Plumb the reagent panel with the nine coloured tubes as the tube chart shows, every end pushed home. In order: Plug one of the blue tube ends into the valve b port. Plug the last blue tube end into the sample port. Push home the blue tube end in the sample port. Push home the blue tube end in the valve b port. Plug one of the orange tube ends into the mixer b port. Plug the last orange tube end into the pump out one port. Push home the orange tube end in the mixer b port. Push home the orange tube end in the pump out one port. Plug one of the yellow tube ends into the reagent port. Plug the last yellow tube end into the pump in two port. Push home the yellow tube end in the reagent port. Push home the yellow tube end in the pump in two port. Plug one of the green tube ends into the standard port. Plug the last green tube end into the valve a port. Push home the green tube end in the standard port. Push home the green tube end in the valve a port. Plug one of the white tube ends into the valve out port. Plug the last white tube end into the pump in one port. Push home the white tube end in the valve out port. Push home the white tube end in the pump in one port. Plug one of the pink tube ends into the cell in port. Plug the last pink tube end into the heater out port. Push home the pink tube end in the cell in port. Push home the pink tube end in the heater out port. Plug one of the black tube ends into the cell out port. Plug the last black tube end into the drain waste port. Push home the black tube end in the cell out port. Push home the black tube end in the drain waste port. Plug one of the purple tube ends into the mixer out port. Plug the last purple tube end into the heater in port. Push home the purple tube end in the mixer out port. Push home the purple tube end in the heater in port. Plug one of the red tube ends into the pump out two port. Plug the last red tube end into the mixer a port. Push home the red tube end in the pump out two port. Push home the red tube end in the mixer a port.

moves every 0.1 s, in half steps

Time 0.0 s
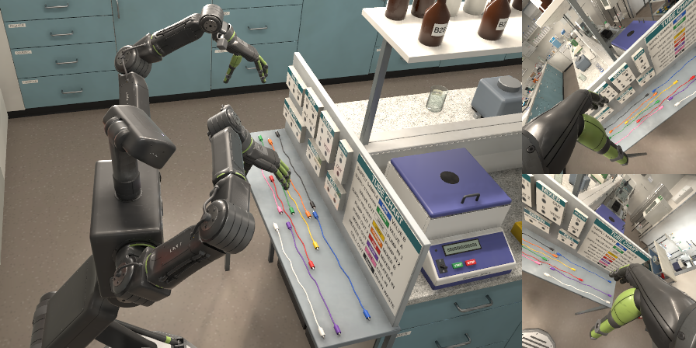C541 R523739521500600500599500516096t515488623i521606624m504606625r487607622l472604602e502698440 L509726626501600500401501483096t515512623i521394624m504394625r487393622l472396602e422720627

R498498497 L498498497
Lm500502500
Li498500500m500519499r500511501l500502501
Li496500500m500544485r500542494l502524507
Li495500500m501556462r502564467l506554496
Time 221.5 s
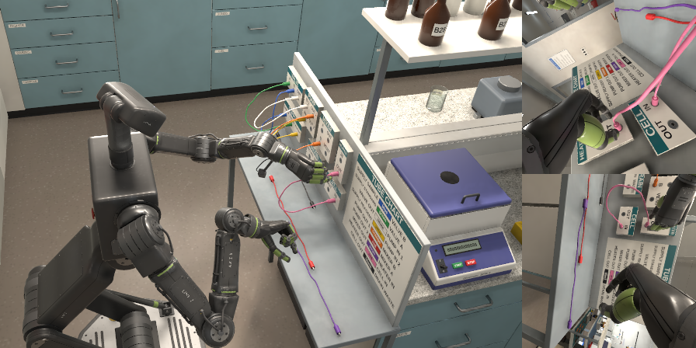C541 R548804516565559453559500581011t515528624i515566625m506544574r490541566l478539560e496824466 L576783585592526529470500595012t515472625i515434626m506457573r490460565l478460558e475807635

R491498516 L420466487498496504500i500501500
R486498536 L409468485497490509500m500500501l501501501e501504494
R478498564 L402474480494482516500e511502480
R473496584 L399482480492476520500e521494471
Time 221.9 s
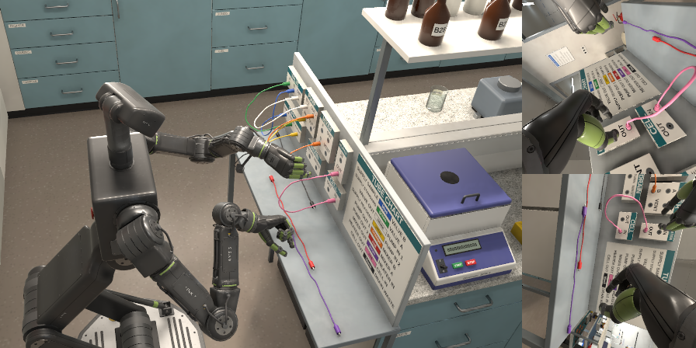C541 R545804523565559453559500581011t515528624i515566625m506544574r490541566l478539560e499824473 L557777582588533534464500593012t515472624i515434626m507456574r490460566l479460559e475808634

R470496598 L401488490490474521500l500501501e521490471
R469498599e512502606 L411498508492474520500
R469496589e487516608 L424510538493474515500
R475496570e472522594 L440522565494472509500
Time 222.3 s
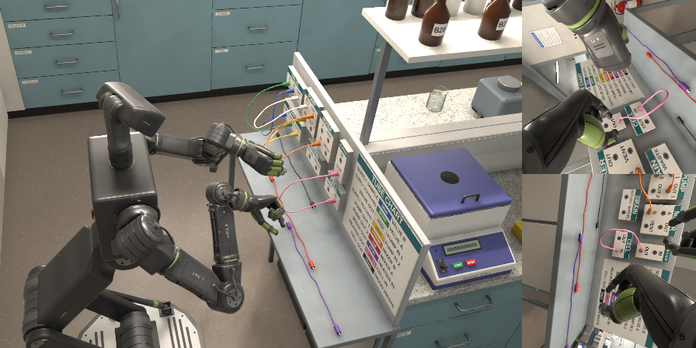C541 R539804543565559452559500581011t515528624i515566625m506544574r490541566l478539560e501825496 L538778584576546547447501585012t515472624i515434626m507457574r490460566l478461560e477807631

R484498540e479514554 L451530584495472506500
L457534593495472506500
L460534593495472506500
L458534592496472505500
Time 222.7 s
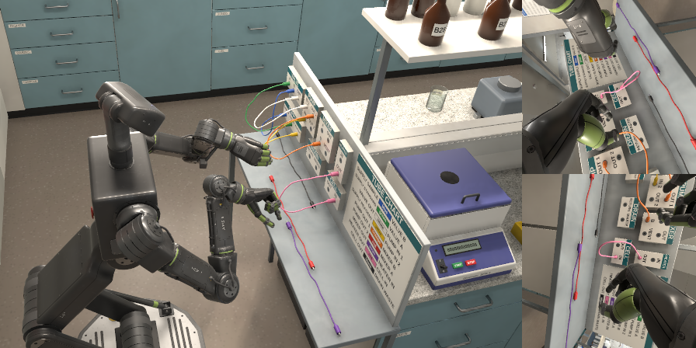C541 R537804548565559452559501581011t515528624i515566625m506544574r490541566l478539560e498827503 L528785604563551559431502572012t515472624i515434626m507457574r490460566l478461560e466813641

R499498498 L458536592496472505500
L458534594496472505500
L458534594496472505500
L460534593495472503500
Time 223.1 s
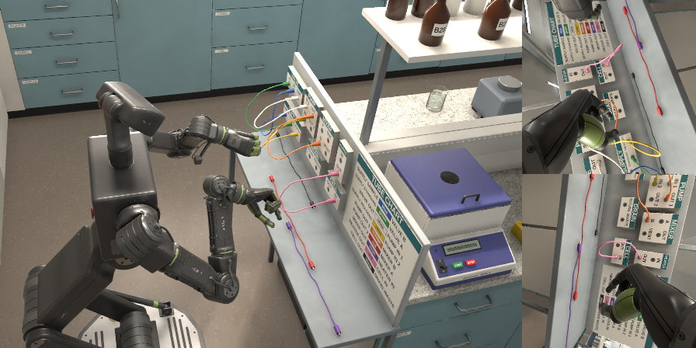C541 R537804549565559453559500581011t515528624i515566625m506544574r490541566l478539560e498827503 L519793625548555568418501557012t515472624i515434626m507457574r490460566l478461560e449817652

L461534592495472503500e413512533
L462532589496474505500e416508526
L464528578498476504500
L470522562499480503500
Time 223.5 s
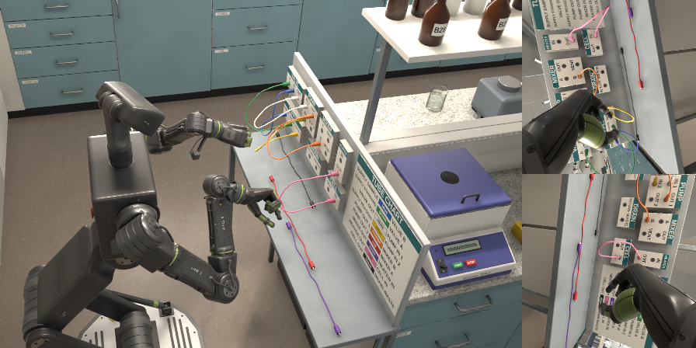C541 R537803549565559453559500581011t515528624i515566625m506544574r490541566l478539560e498827503 L510801645532559574408501540012t515472624i515434626m507457574r490460566l478461560e431818658

L485512535498488501500
L495502511
hold
hold
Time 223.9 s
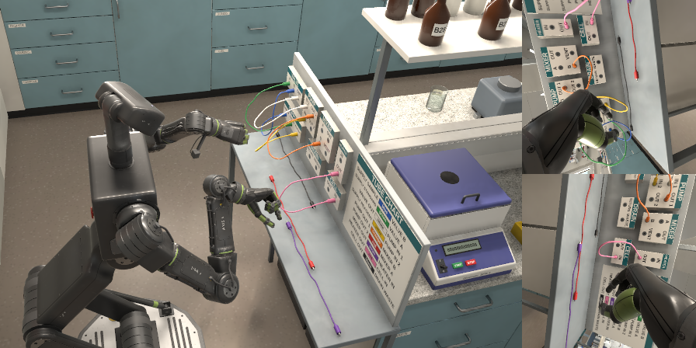C541 R538804548565559453559500581011t515528624i515566625m506544574r490541566l478539560e498827502 L508803650528560575406500535012t515472624i515434626m507457574r490460566l478461560e426818659

hold
hold
R499498496
L499498496
hold
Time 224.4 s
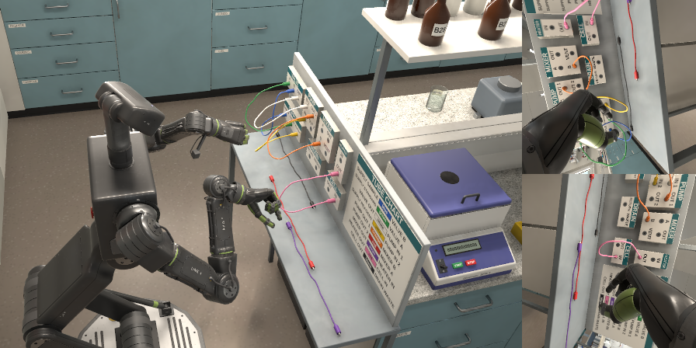C541 R538804548565559452559500581011t515528624i515566625m506544574r490541566l478539560e498827502 L508803650528560575406500535012t515472624i515434626m507457574r490460566l478461560e427818659

hold
hold
B500503500
B500512500
B499525500
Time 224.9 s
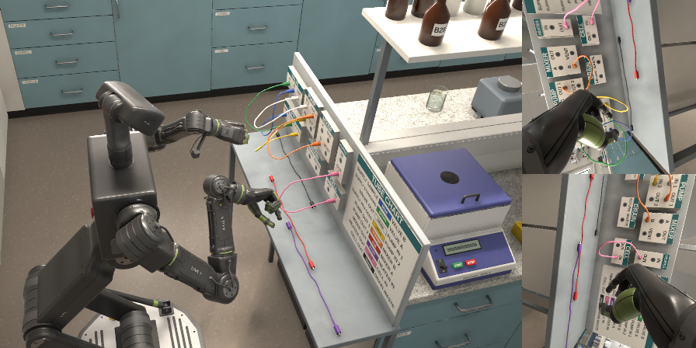C541 R537804549565559453559500581011t515528624i515566625m506544574r490541566l478539560e498827504 L507803651528559575406500535012t515472624i515434626m507457574r490460566l478461560e426818661

B499538500
B499547500
B498552500
B498553499
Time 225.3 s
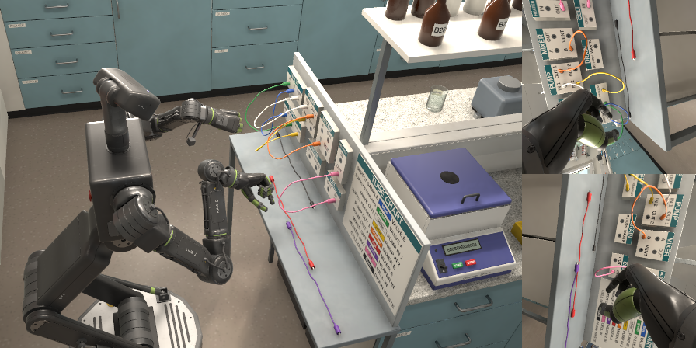C541 R531804568565559453559500581011t515528624i515566625m506544574r490541566l478539560e492827522 L501803670528560575406500535012t515472624i515434626m507457574r490460566l478461560e420818679

B499549499
R500498493500500500500 B499543500
B499532500
B499521500
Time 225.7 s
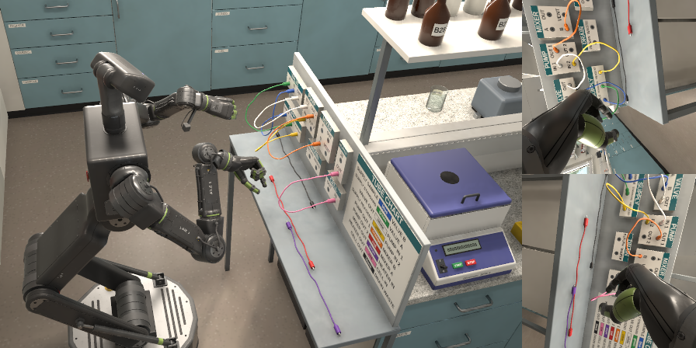C541 R526803586565559452559501581011t515528624i515566625m506544574r490541566l478539560e486827540 L496803688528560575406500535012t515472624i515434626m507457574r490460566l478461560e416818697

hold
hold
hold
hold
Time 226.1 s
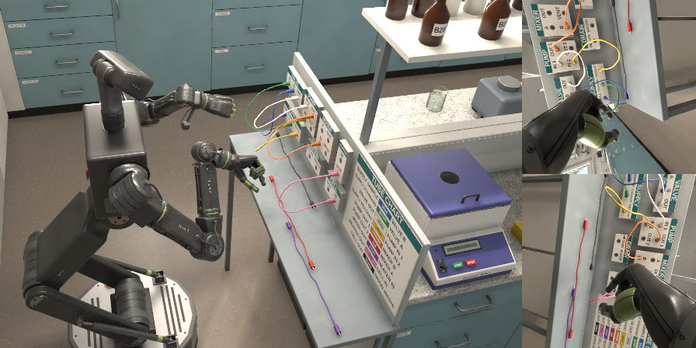C541 R525804586565559452559501581011t515528624i515566625m506544574r490541566l478539560e486827541 L496802688528560575406500535012t515472624i515434626m507457574r490460566l478461560e415818698

hold
hold
hold
hold
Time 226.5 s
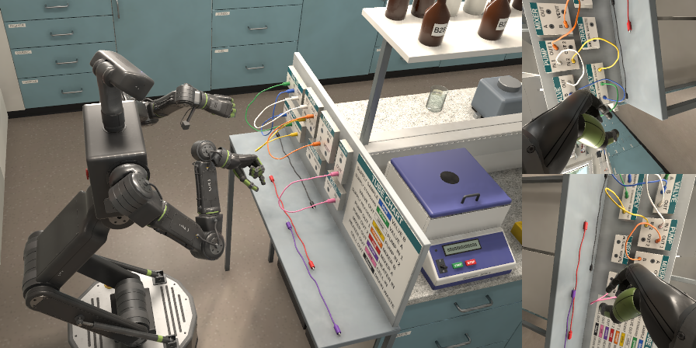C541 R525803588565559452559501581011t515528624i515566625m506544574r490541566l478539560e486827542 L495803690528560575406500535012t515472624i515434626m507457574r490460566l478461560e414818699

hold
hold
R504524502500510500500t500501500
R512552507500520500500t501505499i501495499m500500499r500500499l501501499
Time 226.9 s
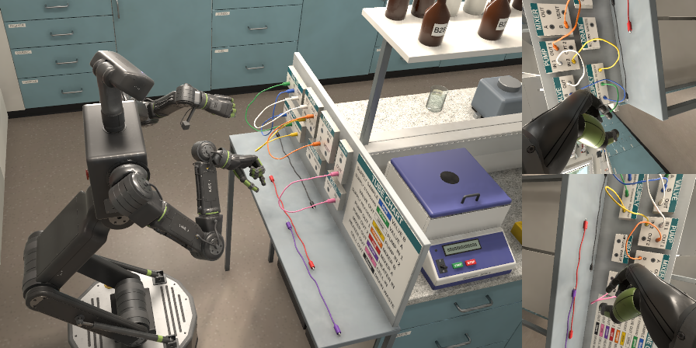C541 R526805588564559451561501579011t515528624i515566625m506544574r490541566l478539560e485828542 L495803689528560575406500535012t515472624i515434626m507457574r490460566l478461560e414818699

R518574509500528500500t500501500i500498500m501500500r500500501l501500500
R524584510502532499500t500504499i500497499m500500499r500499500
R535580512503534498500t500499500i500502500m500500501r500500501
R548564518502532496500i500500501
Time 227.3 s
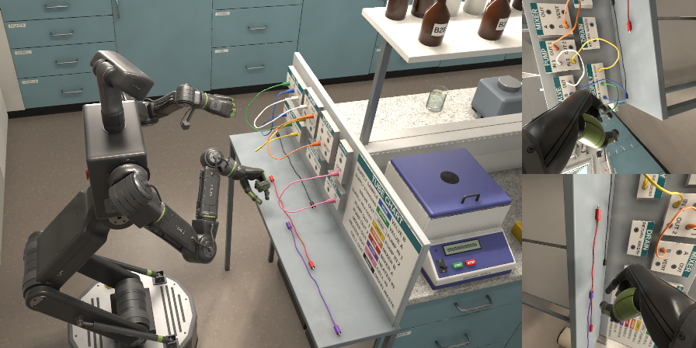C541 R531823590551559437578500563006t515532624i515563625m506544574r490540566l479539560e479832543 L495803689528560575406500535012t515472624i515434626m507457574r490460566l478461560e414818699

R567538524504528495500
R584518527504524492500
R592508529504522492500e542454544
R598504530504522492500e562432540
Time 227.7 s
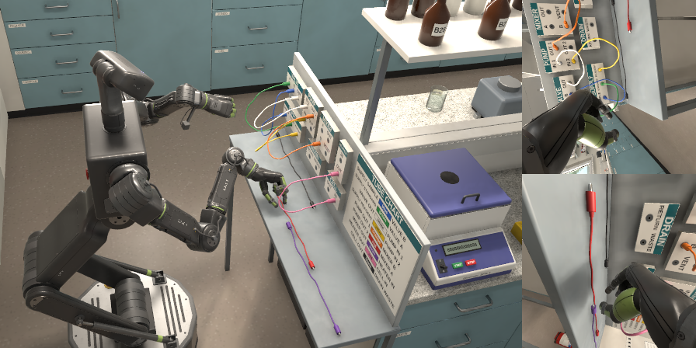C541 R548829595540558429589495546008t515530624i516564626m506544575r490540566l479539560e483827552 L495803689528560575406500535012t515472624i515434626m507457574r490460566l478461560e415818699

R598502530504522492500e564416541
R597500528504522492500e557408551
R585498524505518494500e542412554
R564496519505514494500e523424552
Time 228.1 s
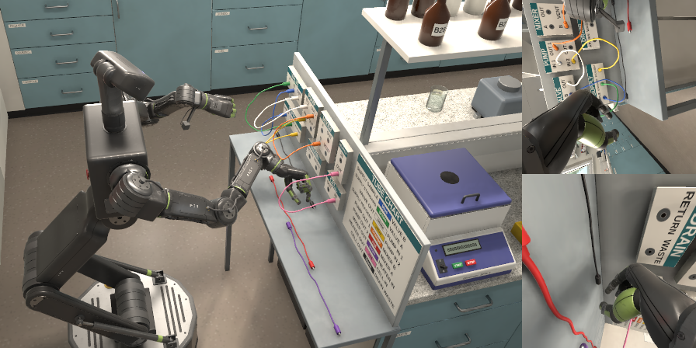C541 R568831601531558424595490531008t515530624i516564626m506544575r490540566l479539560e495808563 L495803689528560575406500535012t515472624i515434626m507457574r490460566l478461560e415818699

R536494510504508495500e511452534
hold
hold
hold
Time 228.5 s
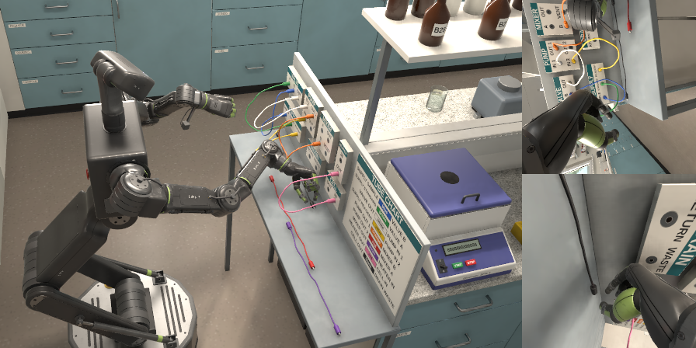C541 R572830603529558424595487527008t515530624i516564626m506544575r490540566l479539560e496803567 L495803689528560575406500535012t515472624i515434626m507457574r490460566l478461560e415818699

hold
R504510502501500502500
R509522506502498503500e500484514
R509524506e501484516
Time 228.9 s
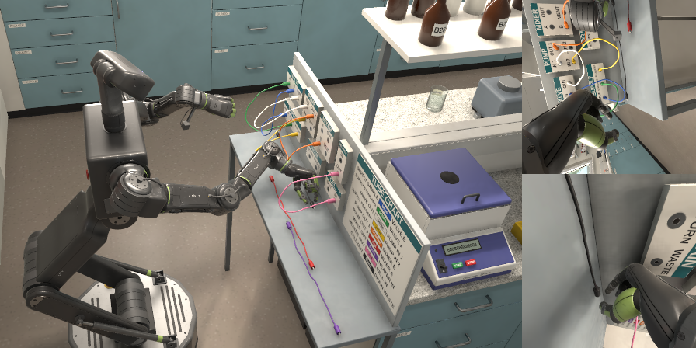C541 R573833603529559425595489528008t515530624i516564626m506544575r490540566l479539560e496801568 L495803689528560575406500535012t515472624i515434626m507457574r490460566l478461560e414818699

R507518500500500500500e499486513
R501516497499502503500e497490514
R498508497499504506500e497486517
R494504499499508506500e493478529
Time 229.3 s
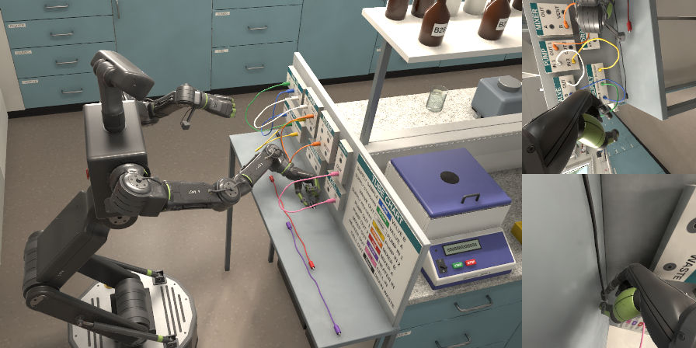C541 R574837604527559424596491527008t515530624i516564626m506544575r490540566l479539560e496799571 L495803689528560575406500535012t515472624i515434626m507457574r490460566l478461560e414818699

R493500497499514503500
hold
R496498498500504500500
hold
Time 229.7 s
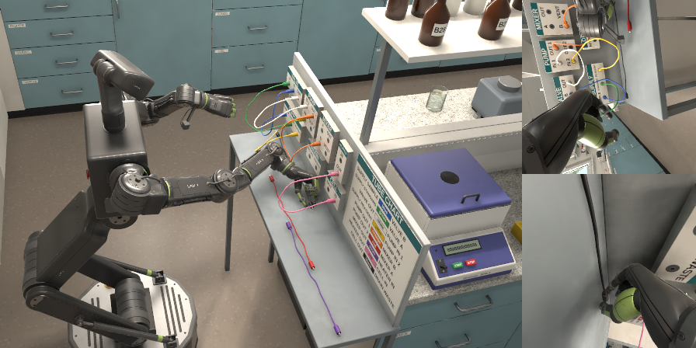C541 R573837604521559422598492520008t515530624i516564626m506544575r490540566l479539560e494795576 L495803689528560575406500535012t515472624i515434626m507457574r490460566l478461560e414818699

hold
Rt500499501
Rt500504501i500493500
R499496496502492499500t500504500e517506471
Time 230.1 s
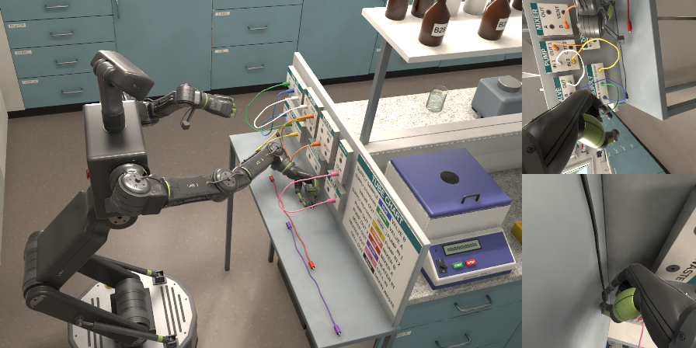C541 R573837604521559422598492520008t515530625i515563626m506544575r490540566l479539560e494795577 L495803689528560575406500535012t515472624i515434626m507457574r490460566l478461560e415818699

R499498496501484502500t501506500i501492500e527512450
R498500494501488502500i501492499
Rt500505499i501494498m500500499r500500499
R498500497500500500500t501509497i502489496m500500497r500500497l500501498
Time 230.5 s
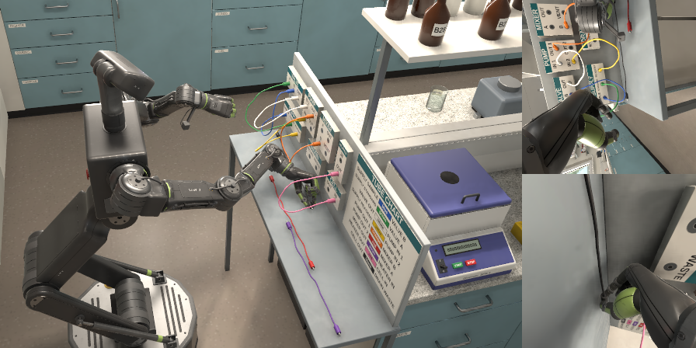C541 R574837604527559424596492528003t515533625i516557627m506544575r490540566l479539560e497797569 L495803689528560575406500535012t515472624i515434626m507457574r490460566l478461560e414818699

Rt502514495i503486494l500500497
Rt502514495i503485494m500500497r500500497
Rm500500497r500500497l501500497
Rm500500497r500500497
